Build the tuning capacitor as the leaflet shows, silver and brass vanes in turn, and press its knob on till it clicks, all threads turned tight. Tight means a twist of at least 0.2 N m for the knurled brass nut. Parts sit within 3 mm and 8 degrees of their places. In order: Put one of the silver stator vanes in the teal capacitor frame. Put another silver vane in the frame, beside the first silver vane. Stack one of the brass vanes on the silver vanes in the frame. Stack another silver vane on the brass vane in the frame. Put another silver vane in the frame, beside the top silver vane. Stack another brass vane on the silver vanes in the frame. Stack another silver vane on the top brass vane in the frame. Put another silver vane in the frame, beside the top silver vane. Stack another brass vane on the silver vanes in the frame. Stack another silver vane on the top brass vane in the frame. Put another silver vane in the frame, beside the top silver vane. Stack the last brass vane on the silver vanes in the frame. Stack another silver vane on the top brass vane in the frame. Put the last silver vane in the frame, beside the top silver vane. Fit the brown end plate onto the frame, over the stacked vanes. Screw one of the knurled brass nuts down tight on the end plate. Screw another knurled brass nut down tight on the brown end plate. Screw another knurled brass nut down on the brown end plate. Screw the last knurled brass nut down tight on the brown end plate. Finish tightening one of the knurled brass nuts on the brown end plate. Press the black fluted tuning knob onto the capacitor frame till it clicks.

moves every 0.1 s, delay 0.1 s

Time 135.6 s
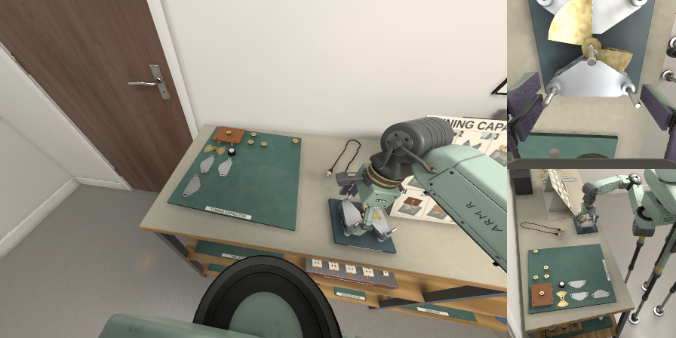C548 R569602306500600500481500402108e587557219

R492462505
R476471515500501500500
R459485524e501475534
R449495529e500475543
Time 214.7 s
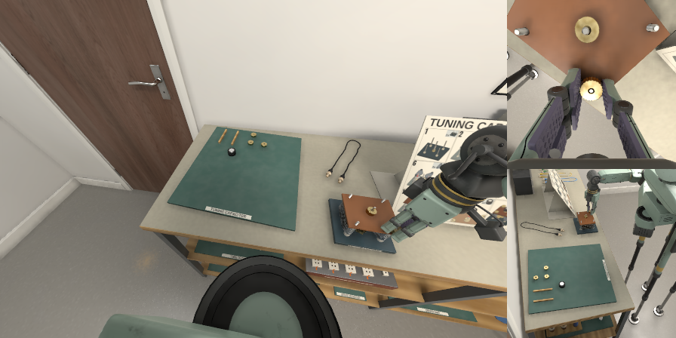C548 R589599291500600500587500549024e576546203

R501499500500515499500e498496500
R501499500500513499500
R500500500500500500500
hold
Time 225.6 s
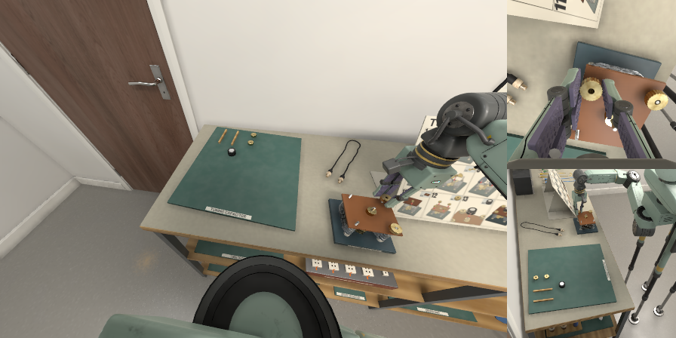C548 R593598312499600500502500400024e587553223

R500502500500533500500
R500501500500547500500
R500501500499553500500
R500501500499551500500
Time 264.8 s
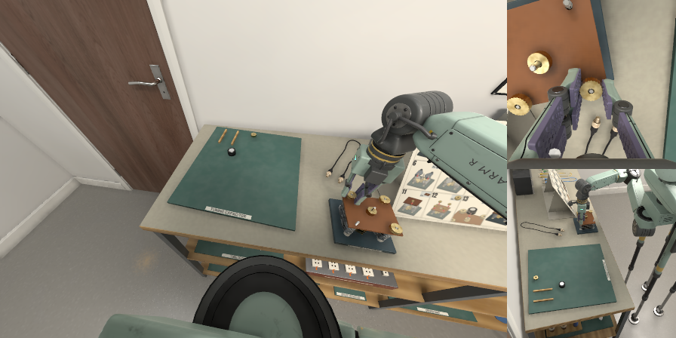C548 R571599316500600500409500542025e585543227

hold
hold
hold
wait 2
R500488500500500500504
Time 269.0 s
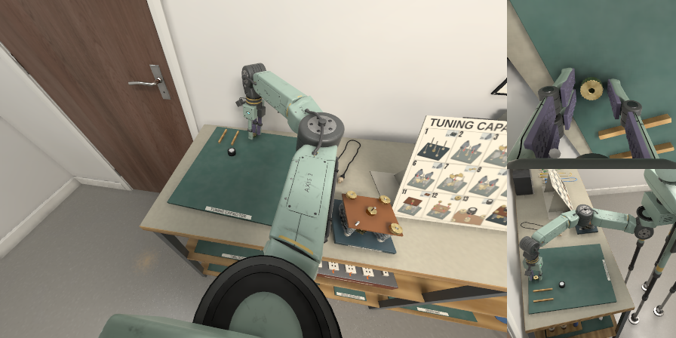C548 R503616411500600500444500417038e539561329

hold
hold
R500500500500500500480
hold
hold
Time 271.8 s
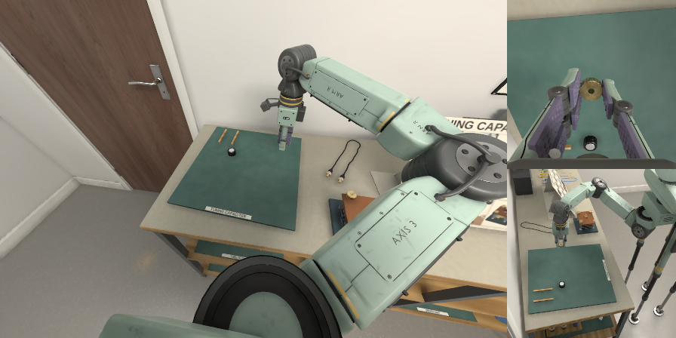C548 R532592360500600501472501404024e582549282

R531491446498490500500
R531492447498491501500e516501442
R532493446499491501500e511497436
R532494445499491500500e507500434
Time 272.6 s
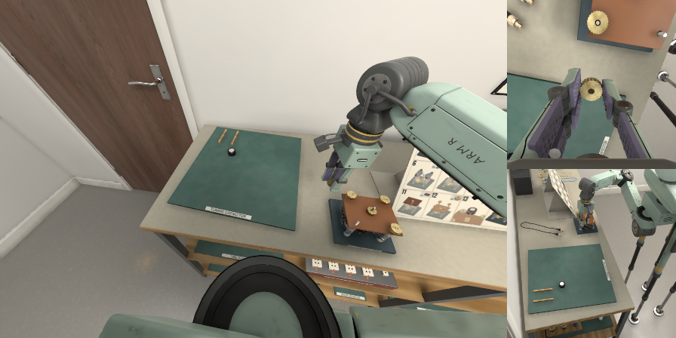C548 R558588313500600501499501400024e587549228

R521501464499494500500e485496454
R518503469499495500500e486499462
R513508478e491505473
R508512486e496509483
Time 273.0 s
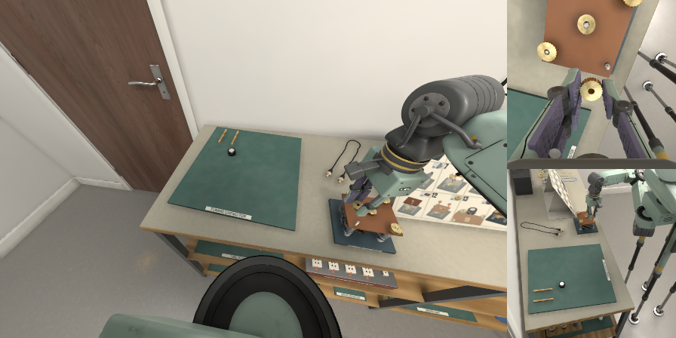C548 R566588298500600500508500400024e581550211

R504512493
R502510498
R500506500
hold
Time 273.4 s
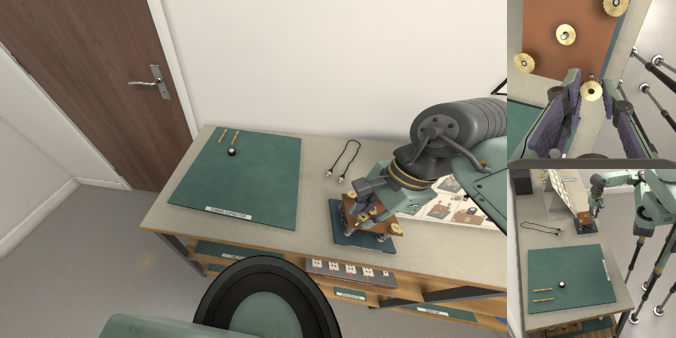C548 R567594296500600500508500400024e581552209

hold
hold
R501502500
R501505499
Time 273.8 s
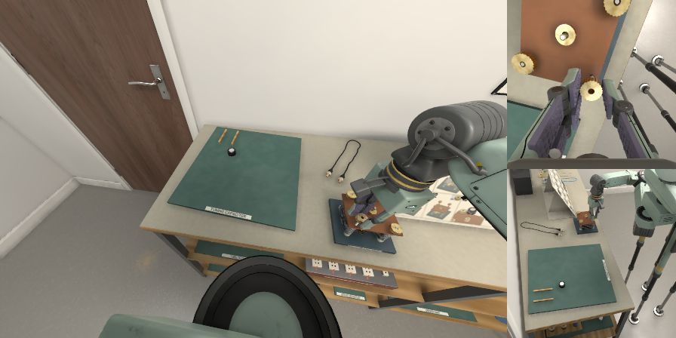C548 R567594296500600500508500400024e581552209

R500506499
R500505500
R500503500
hold
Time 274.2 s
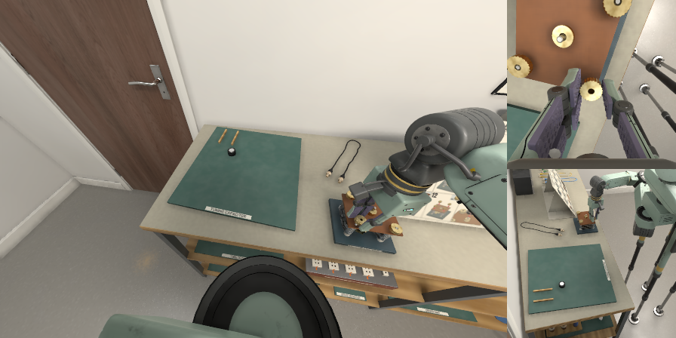C548 R568596296500600500508500400024e581554208

R500500500
hold
R500501500500500500508
R500503500500501500500
R500504500500503500500
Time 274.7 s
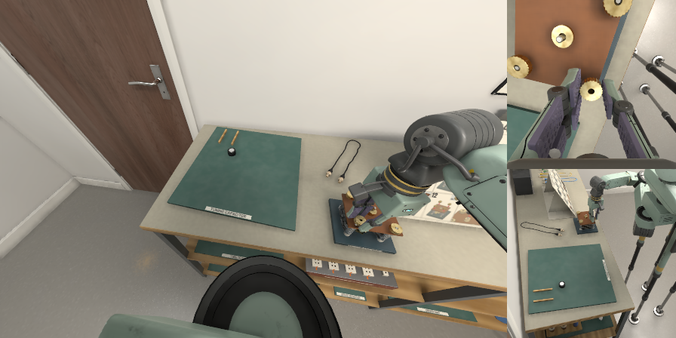C548 R567597296500600500507500400024e581554208

R500504500500509500500
R500503500500518500500
R500502500500533500500
R500500500500546500500e488475493
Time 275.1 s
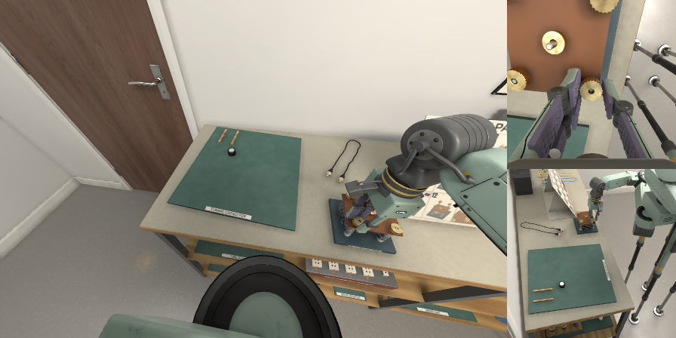C548 R567598296500600500478500402024e580551207

R500500500500552500500
R500500500500550500500e494489498
R500500500500532500500
R500500500500512500500
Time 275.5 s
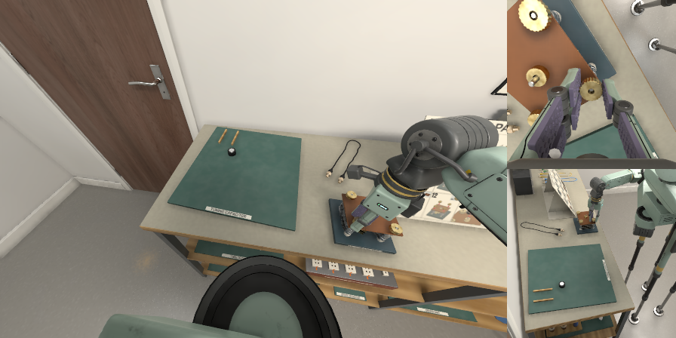C548 R567598296499600500423500436024e576544206

hold
hold
R499500500500500500510
R499500498
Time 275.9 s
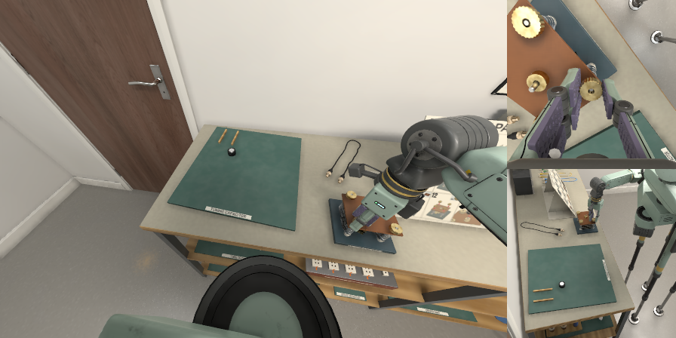C548 R567598296500600500421500438025e576544206

R503500493
R508500489
R509500493
R505500502500500500493
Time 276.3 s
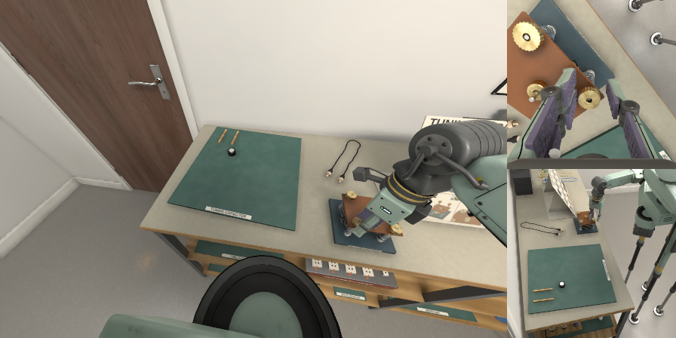C548 R569598293500600500421500438034e575545203

R494500515
R485500522
R485500515
R493500502
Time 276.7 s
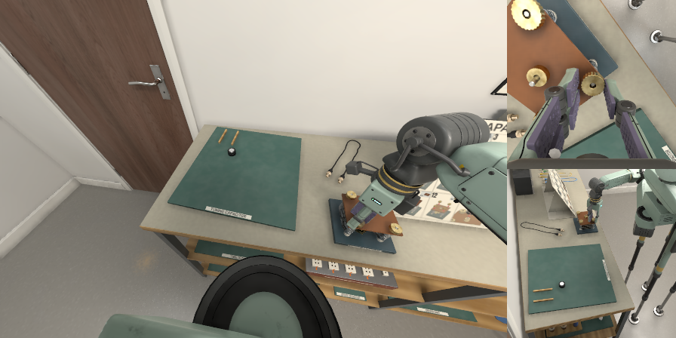C548 R566598299500600500421499438027e578543209

R506500486
R515500478
R514500484
R507500499
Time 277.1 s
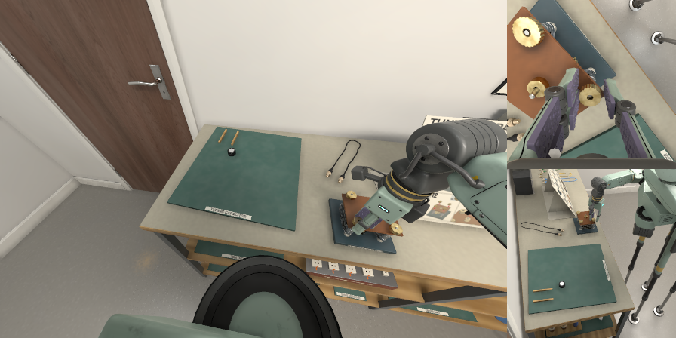C548 R569598293500600501421500438028e575546202

R495500514
R485500521
R486500515
R493500503
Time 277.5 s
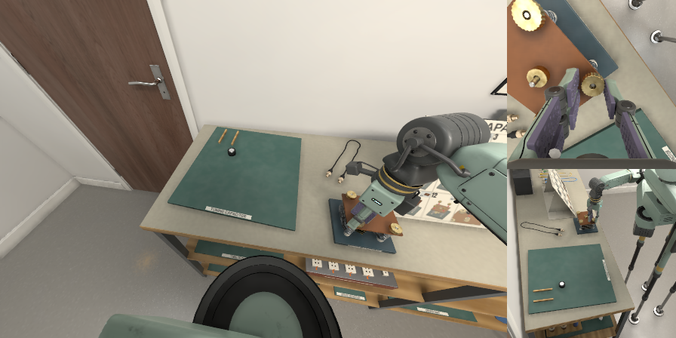C548 R566598298500600500422500438027e578543209

R505500487
R515500478
R514500485
R507500498
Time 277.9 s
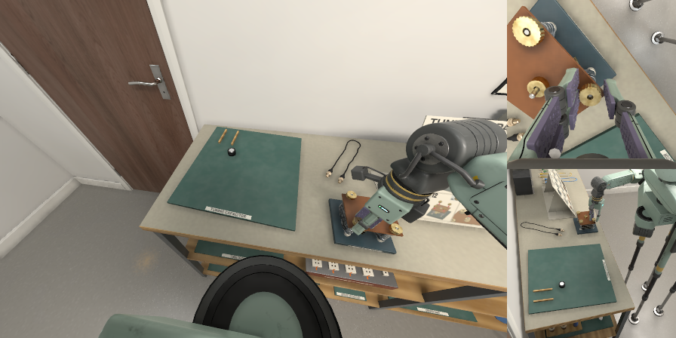C548 R569598293500600501421500438027e575546203

R495500513
R485500521
R486500515
R493500503
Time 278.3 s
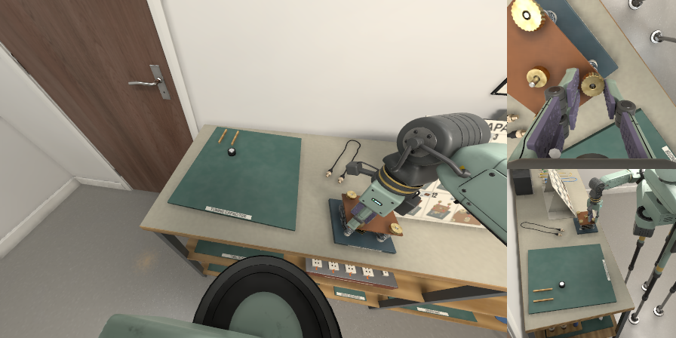C548 R566598298500600500422500438027e578544209

R505500487
R515500479
R514500485
R507500498
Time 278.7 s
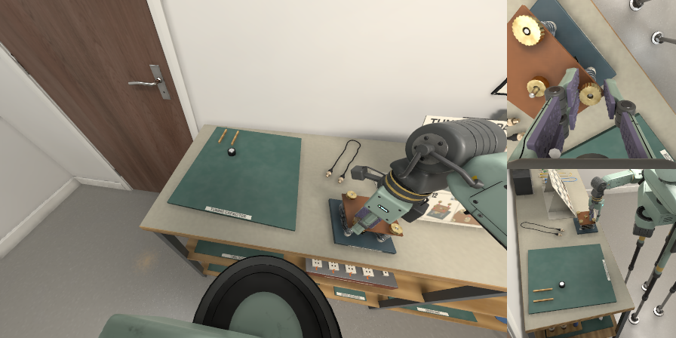C548 R569598293500600501421500438027e576547203

R495500513
R485500521
R486500516
R493500502
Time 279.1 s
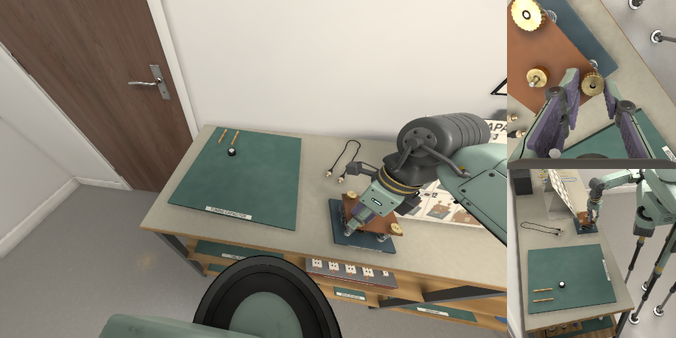C548 R566598299500600500422500438027e578544209

R505500486
R515500479
R514500485
R507500498
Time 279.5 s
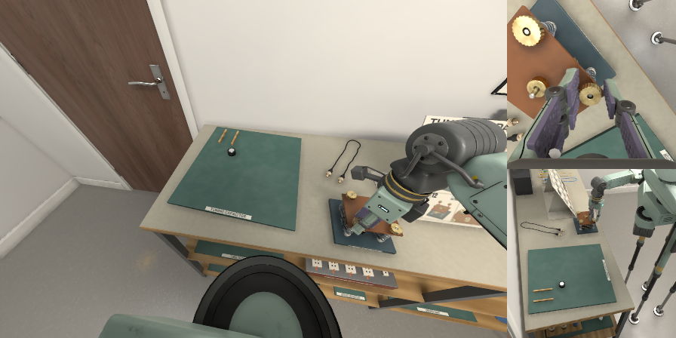C548 R570598293499600501421500438027e576547203

R495500513
R485500521
R485500516
R493500503
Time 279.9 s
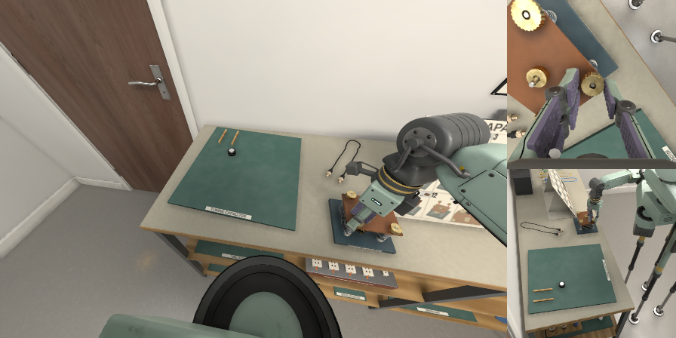C548 R565598298500600500421500438027e579544209

R505500486
R515500478
R515500484
R508500498
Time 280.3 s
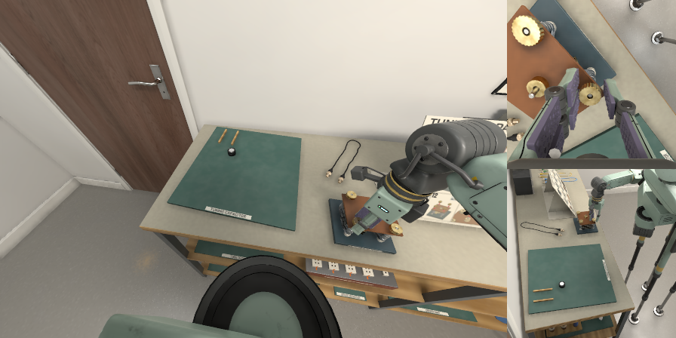C548 R570598293499600501421500438027e576548203

R494500513e504491515
R484500521
R486500515
R493500502
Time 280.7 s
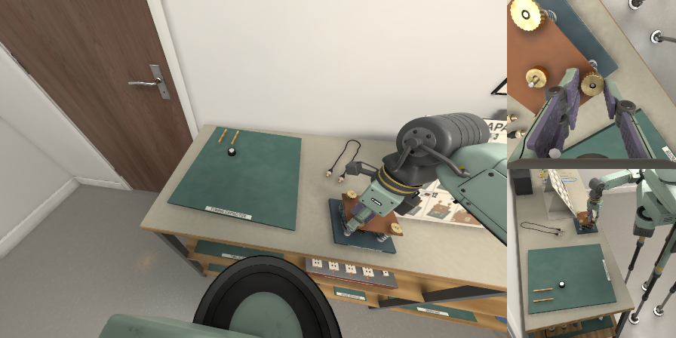C548 R566598298500600500422500438027e578544209

R505500487
R515500479
R515500484
R508500498
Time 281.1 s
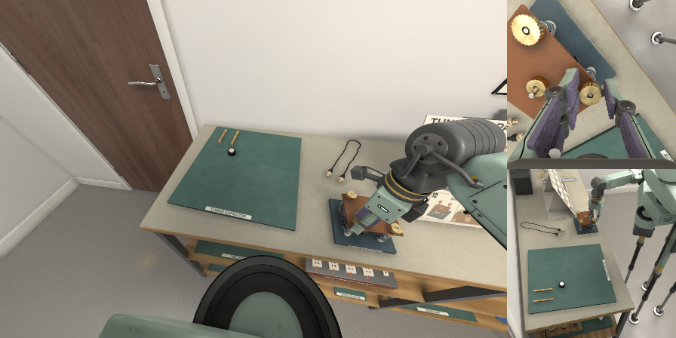C548 R569598293499600501421500438028e576547203

R495500513
R484500521
R486500516
R493500504
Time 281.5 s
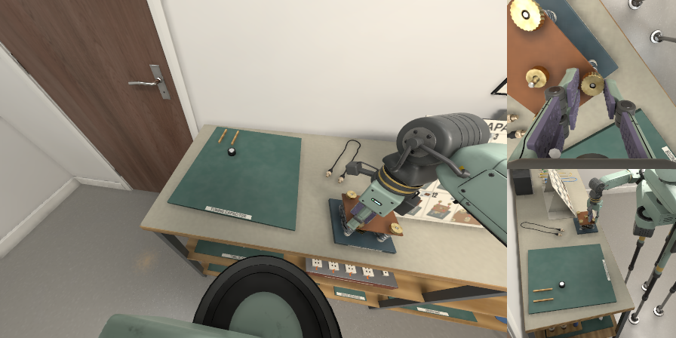C548 R566598298500600500422500438027e578544209

R502500493
R508500490
R507500493
R503500497
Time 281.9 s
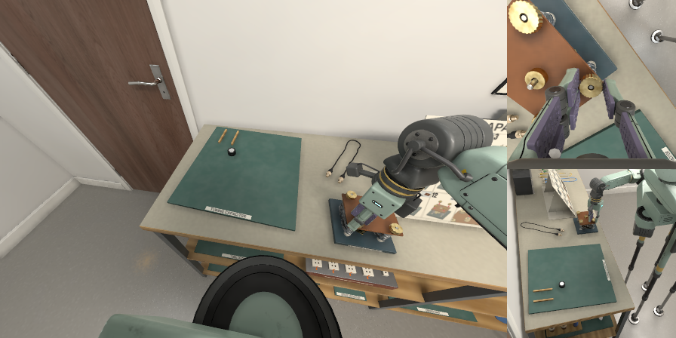C548 R567598296499600501421500438027e577546206

hold
hold
R503500493
R507500488
R508500492
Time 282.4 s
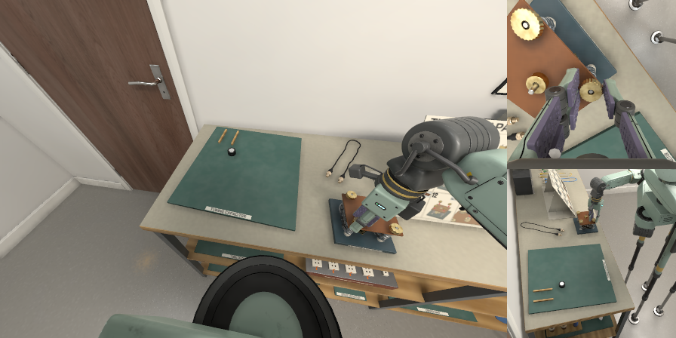C548 R568598294500600501421500438028e576547203

R504500501
R494500514
R484500521
R486500515
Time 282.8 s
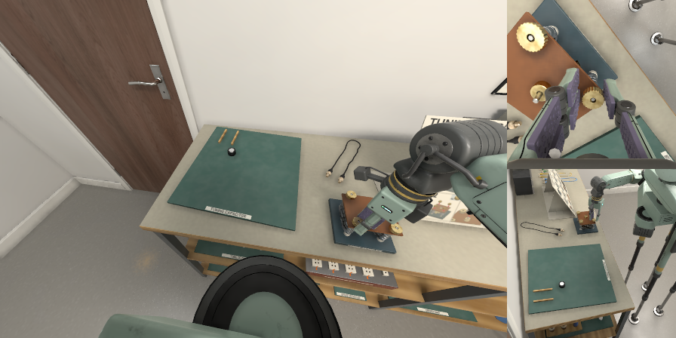C548 R568599296499600500422499438028e578545208

R493500502
R505500487
R515500478
R515500484e492504483
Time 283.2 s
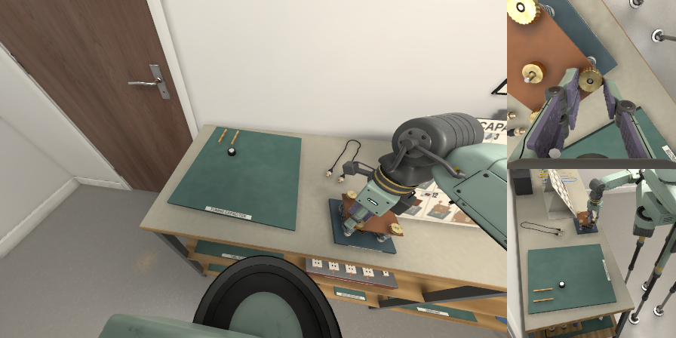C548 R567599295500600501421500438028e577547204

R507500497
R494500513
R485500521
R486500515
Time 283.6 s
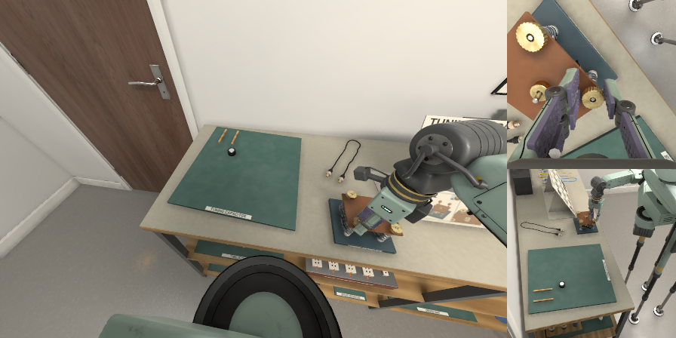C548 R568599296499600500422500438028e578545208

R493500502
R505500487
R515500478
R515500484500500500500
